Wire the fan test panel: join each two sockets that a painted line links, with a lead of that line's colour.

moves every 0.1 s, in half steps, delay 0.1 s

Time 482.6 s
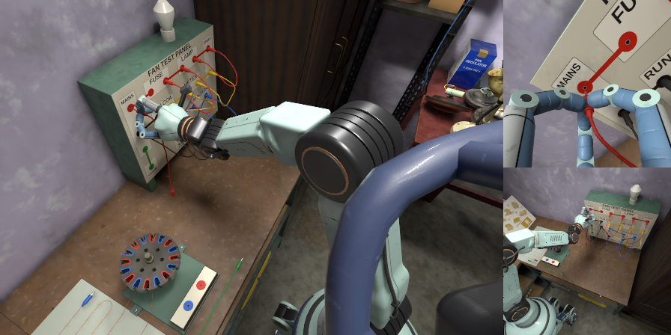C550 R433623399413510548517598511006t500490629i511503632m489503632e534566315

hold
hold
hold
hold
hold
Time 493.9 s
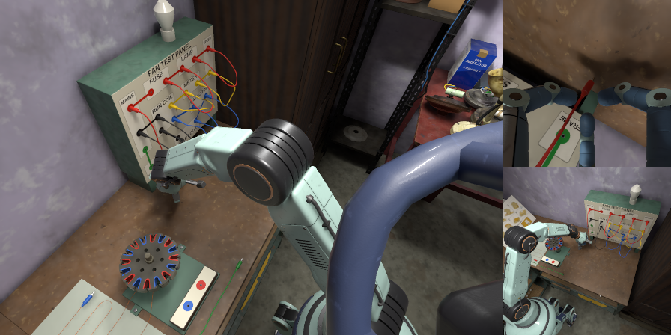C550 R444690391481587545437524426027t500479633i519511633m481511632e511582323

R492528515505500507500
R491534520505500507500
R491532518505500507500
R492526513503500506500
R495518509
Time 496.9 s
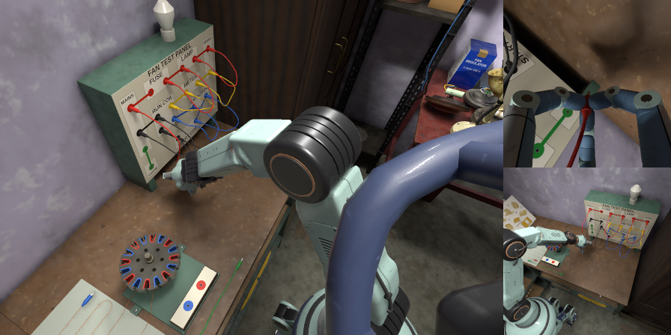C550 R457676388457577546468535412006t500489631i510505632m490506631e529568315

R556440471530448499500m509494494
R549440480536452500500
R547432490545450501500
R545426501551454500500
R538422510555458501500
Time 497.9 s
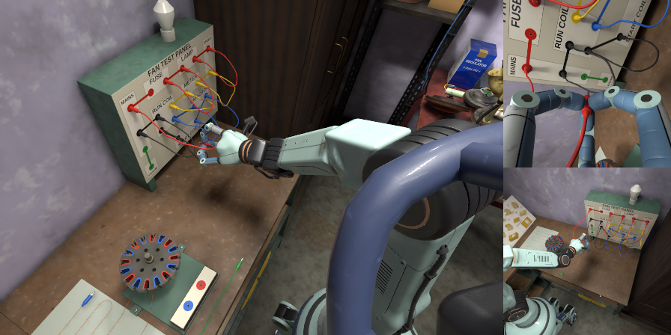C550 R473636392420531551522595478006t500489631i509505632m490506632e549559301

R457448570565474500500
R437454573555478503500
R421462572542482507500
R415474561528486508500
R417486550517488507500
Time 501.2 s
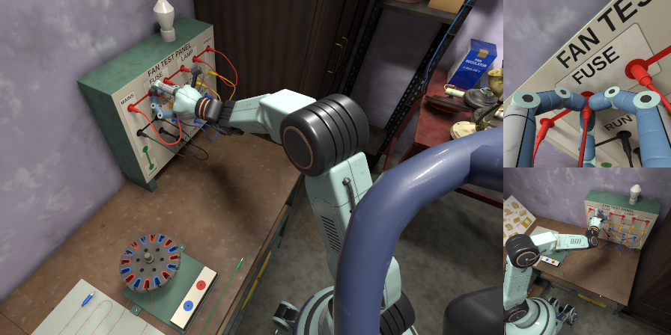C550 R436623419408500538514593534006t500490631i509506631m489506632e530576333

hold
R491500506t500517487i478487479
R498500500t500512492i484490486m518489485
R500500500t500501498i496497496m506496495
Rt500493501i505502501m496502500
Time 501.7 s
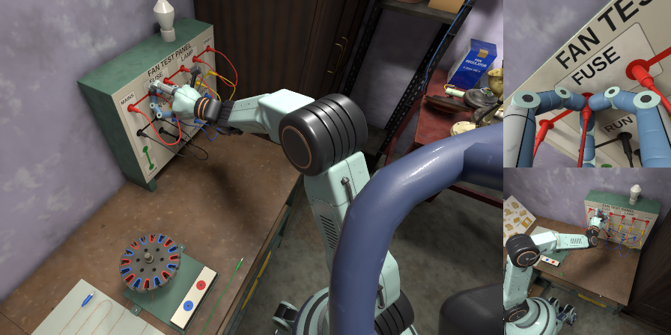C550 R437623419408500538514593534006t500490631i509506631m489506632e530576332

R498500500t500492502i507504502m495503501
Rt500492502i508504502m494503501
Rt500497501i507504502m496502501
R508500501500502500500t500496500i508505501m496503500
R536502496497506496500i508504500m497502500
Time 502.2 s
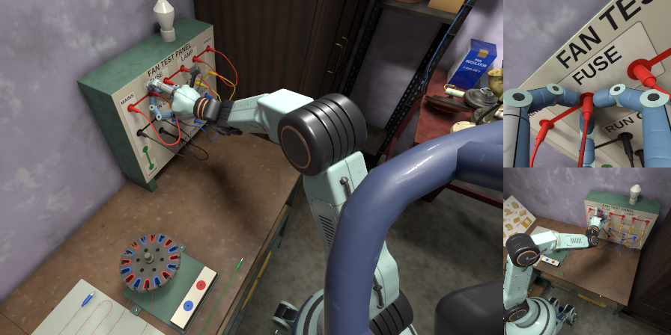C550 R436623419408500538514593534021t500481633i516509633m484509633e530576332

R569502489493510495500i507504500
R596502480491512495500
R613502471491516493500i502501500
R617502461485520492500i498498500
R615504447477522496500i496497500
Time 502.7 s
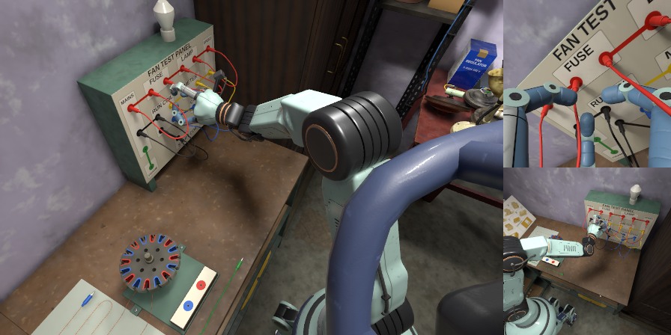C550 R459624415413507548522594525031t500479633i523513633m481511632e542565319

R603512437462526500500
R588522429446532505500i497499500
R565536427440532508500
R545550426438532508500
R527560427437532508500
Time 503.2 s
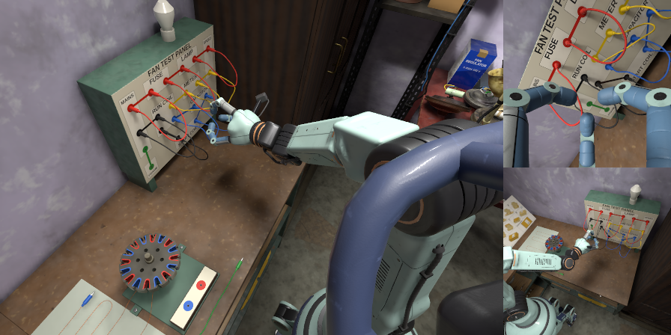C550 R483631397427529562519596478027t500479633i519511633m481511632e553558294

R516562426439532510500
R512562427441534510500
R513562429442536507500
R513564429442538505500
R512566427444542503500
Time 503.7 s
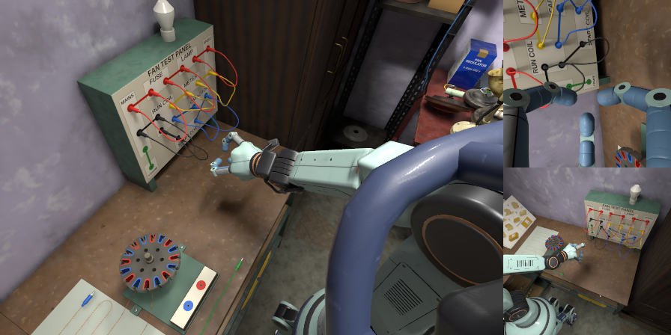C550 R489649378443558559494568427027t500479633i519511633m481511632e560557284

R510568425447546499500
R511576417448548494500
R510580415456548489500
R510580415461548484500
R512582413468546479500
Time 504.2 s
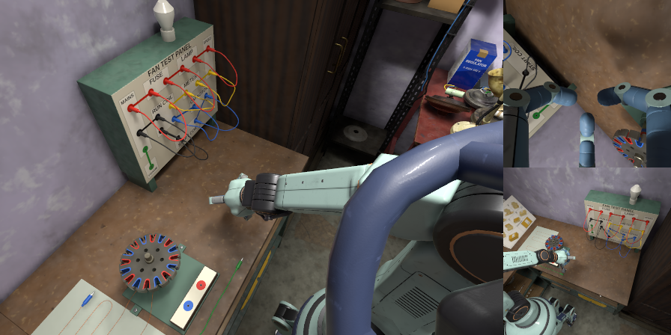C550 R493668356470583546459532415027t500479633i519511633m481511632e560557289

R513586409473542474500
R512588415481532469500
R512590423486522464500
R509586442489508467500
R504580463490498473500
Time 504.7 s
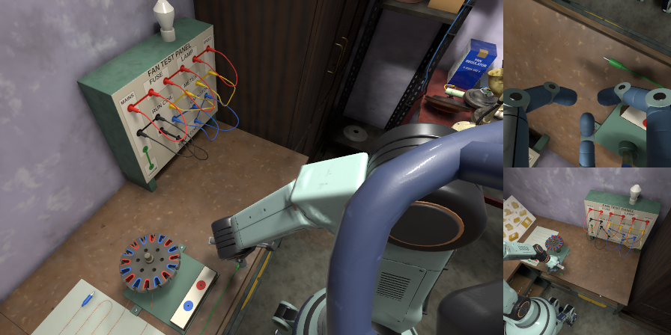C550 R498692334507594534442532425027t500479633i519511633m481511632e537562299

R503566481491496481500
R501550494494496487500
R500528500497498494500
R500510500
hold
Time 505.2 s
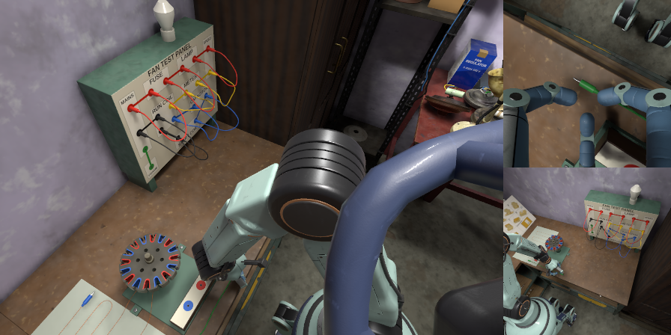C550 R499705330519594530448535422027t500479633i519511633m481511632e523568303

hold
R503514506494496503500
R506528511489490506500
R508534513487488506500
R508532511489488506500
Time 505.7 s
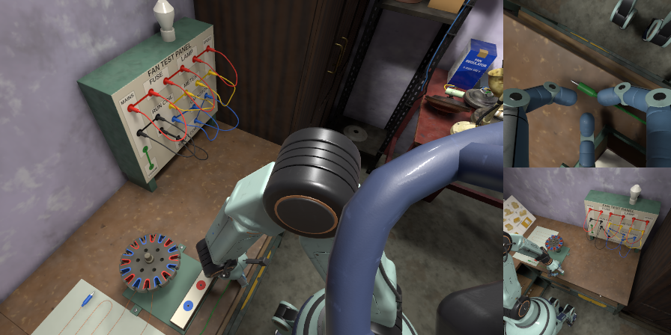C550 R499709332515596525451529418027t500479633i519511633m481511632e521570306

R505526505
R502520502498498502500
R500512500
hold
Rt500499500i496498501m504498501
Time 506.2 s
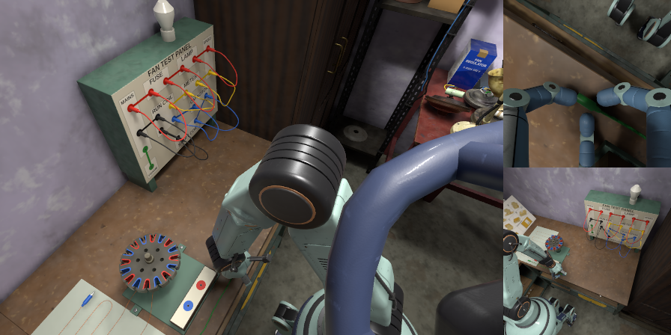C550 R500715333511597522454525415027t500478632i518510632m481510632e519572309

hold
hold
Ri496498500m504498500
Ri496498500m504498500
Ri496498500
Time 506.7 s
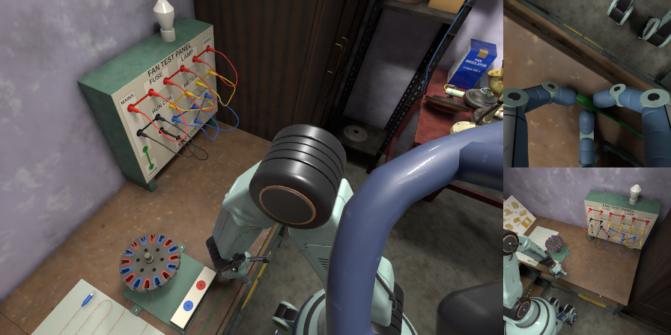C550 R500715333511597522454525415020t500478632i513507632m486508632e518572309

Ri496498501m504498501
Rt500501500i499500500m501500500
Rt500504499i497499498m503499498
Ri496499497m503499497
Rt500505499i495498497m505498497
Rm504498498
hold
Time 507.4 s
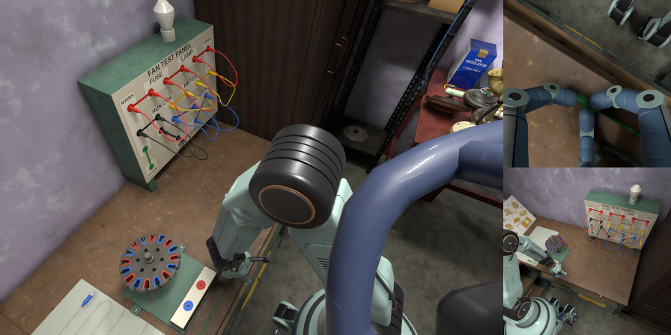C550 R500715333511597522454525415014t500480631i511506632m489506632e518572309

hold
R498484500503500504500
R496466503504500510500
R497450509506502513500t500501499m505498497
R503440518507506515500
R514438538507510517500m505499497
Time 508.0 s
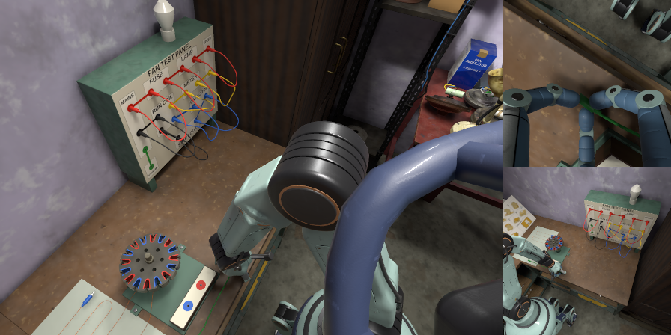C550 R500706334504597526452525416013t500481632i511506632m489506632e530565304

R526446559507512519500
R534464571507508517500
R539480575504502513500t500501500
R541488574506496509500
R541490578508492509500
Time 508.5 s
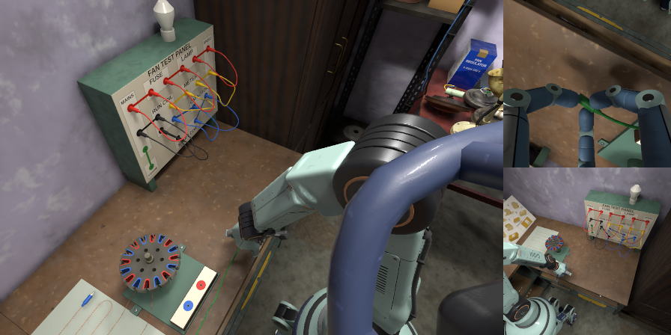C550 R508696351491595530443520420013t500481631i511505632m489506632e543561303

R541492578510488509500
R544490580513484508500
R546488584517478507500
R544488586521474507500i495499497m505500497
R531490592528472508500
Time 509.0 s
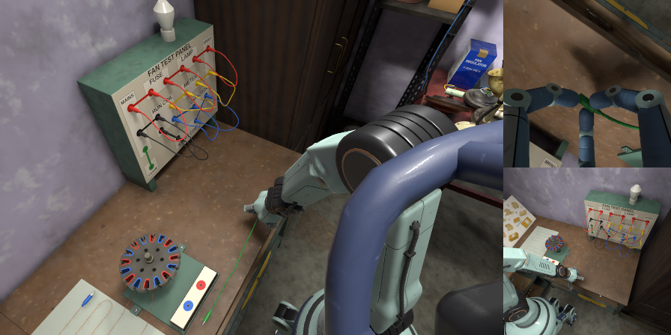C550 R519694373478590538454526415013t500481632i511505632m489506632e545562311

R514494595534466507500
R471498580535456506500
R428504554537448506500
R402508530541446505500
R393510517543446505500
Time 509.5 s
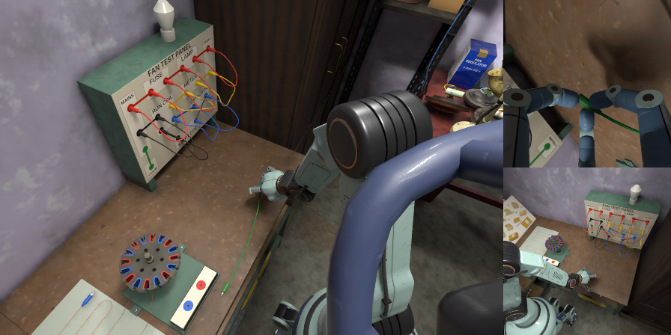C550 R512693393455574551486550415013t500481632i511506632m489506632e542569328

R389512512547448504500
R386514511549450504500
R384512509551454502500i494500498
R378514510555458503500
R374514510558464505500
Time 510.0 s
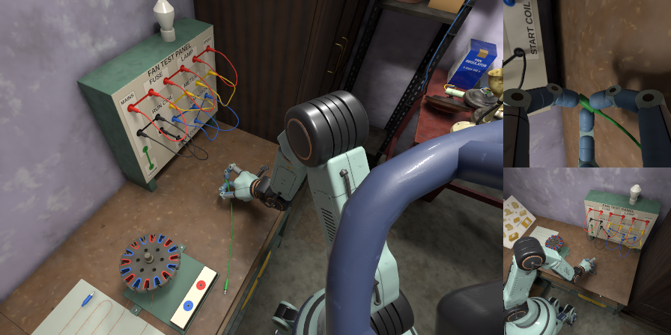C550 R481695397430548553518583447013t500481632i511506632m489506632e528583342

R374516510556468505500
R372520513542474509500
R379522516526480512500
R396526519518484511500
R414528520511488508500
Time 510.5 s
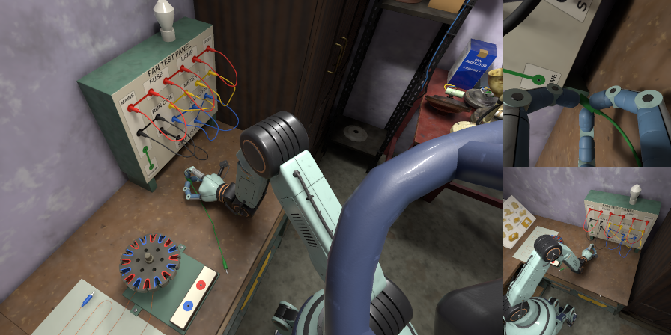C550 R449698402416523549519597487013t500482632i510506632m488506632e512603349

R432530519507492507500i495500497
R452526514505496505500
R473516506501498504500
Rt500501499i496498497m504498497
hold
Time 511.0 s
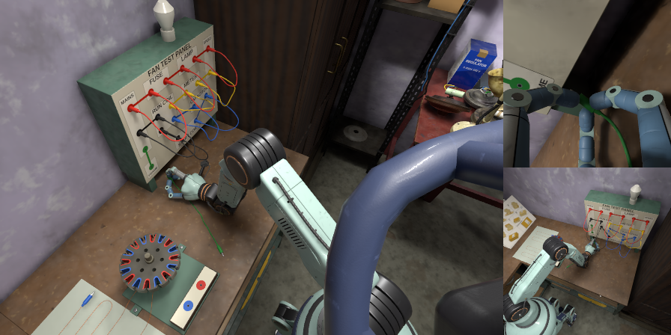C550 R436703406413516546514599493013t500482632i510506632m488506632e507613351

hold
R498502498m505499498
Ri496499498
hold
R498502498
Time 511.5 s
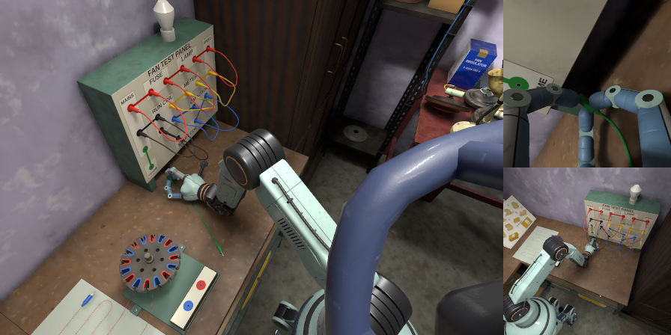C550 R436704406413516546514599493013t500481632i511506632m488506632e507613351

hold
hold
hold
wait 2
R489498506t500504498i493497495m507497495
R478498514t500507496i489495492m511495492
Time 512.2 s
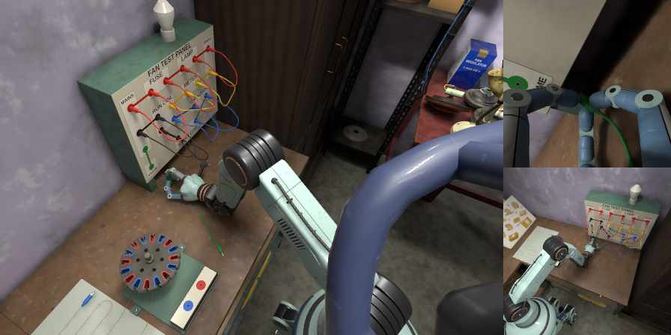C550 R435704406413516546514599493013t500481632i511506632m489506632e507613351

R476500514502498500500t500508495i488494491m512494491
R478498512502498502500t500507496m512495492
R487490508503500506500i489495492
R498482502506502509500
R504480497506500513500i488496492
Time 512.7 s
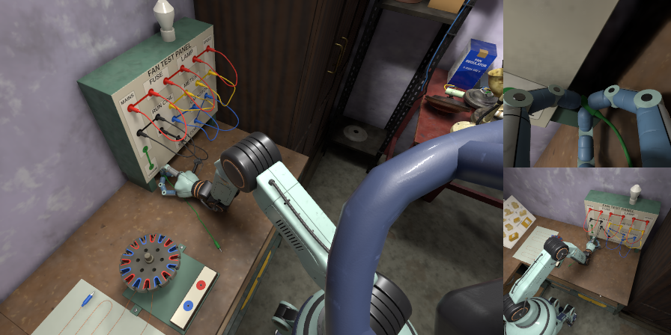C550 R430702409412512546512599495010t500484631i510504631m489504631e505616351

R506478497506500513500
R506478499506500513500i489496492m512496492
R504480497506500511500
R502488500505500507500
R500494500503500504500m510496493
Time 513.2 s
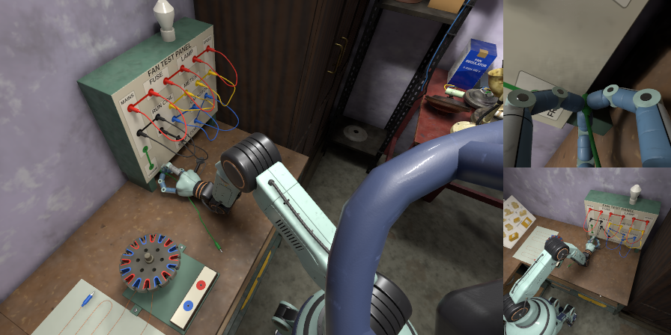C550 R431697408411501546501600500007t500487629i511503631m490504631e505617352

hold
R500500500500500500500m510495493
hold
R500500500
hold
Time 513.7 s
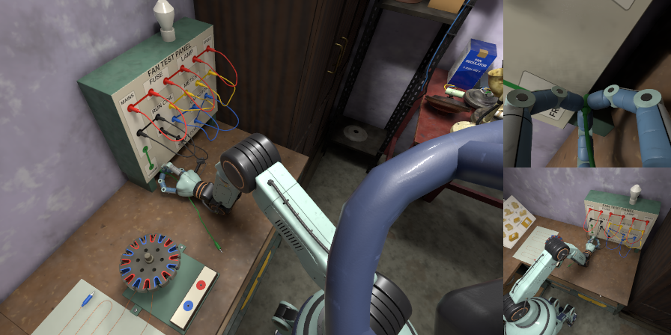C550 R431697408411500546501600501007t500487629i510504631m489504631e505617352

Rt500502498i490495493
hold
hold
Rm509495493
R511498494498500498500m509495494
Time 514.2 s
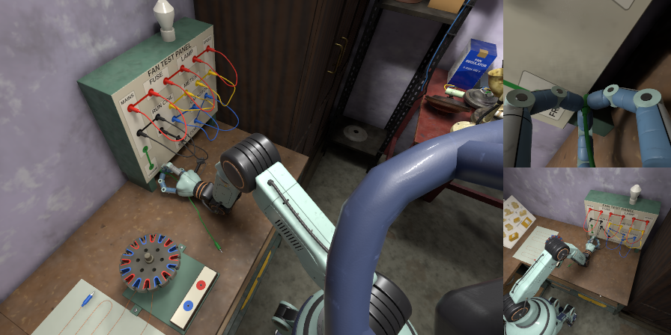C550 R431697408411500546501600501007t500487629i511503631m490504631e505617352

R534494482493502495500
R560490468481506495500t500503498
R578492457463508496500
R583488450447508501500m509497494
R576474445440510508500
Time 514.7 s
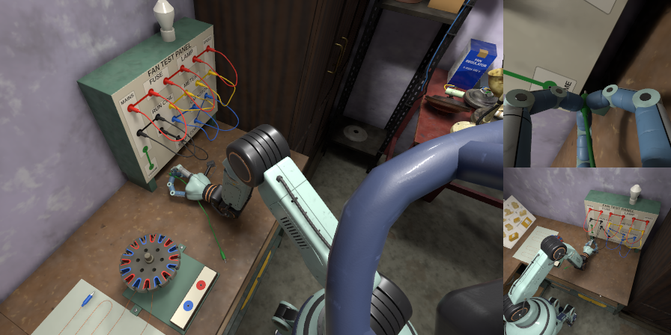C550 R445696401413513548503598480007t500487628i510502631m489502631e512602348

R542460448445508513500i491496494
R484446466461500521500
R442450491479494522500
R426474518497492517500
R430494532506492511500
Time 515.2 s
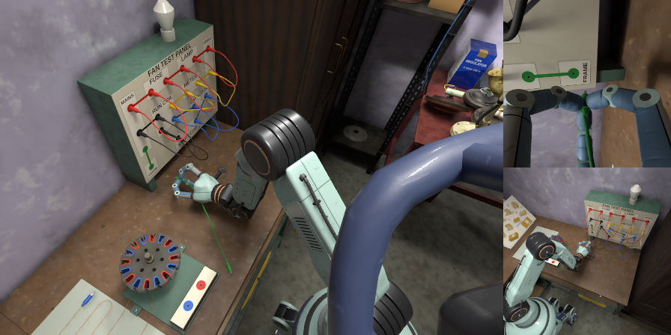C550 R445684392411516543490584447007t500486628i510502631m489502631e514593342

R446502529510494509500
R467502520507496507500
R485500509
R496500503t500504498
R500500500m508496494
